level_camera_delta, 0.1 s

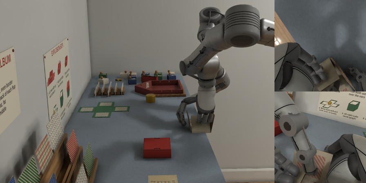R 201 569 1592, -15 89 -42, -99 -16 1, 29, tips 15 29 134, 25 74 135, 7 74 135, -12 75 132. L 238 524 1562, 1 71 70, 0 -70 71, 21, tips 15 -32 134, 25 -69 135, 7 -69 135, -11 -70 131. Base. Camera 591, -1 26 97, 100 3 0

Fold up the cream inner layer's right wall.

R500507501500500501511t498489501 L500512505500500500501t500501500i500500500m500499500 B500500500
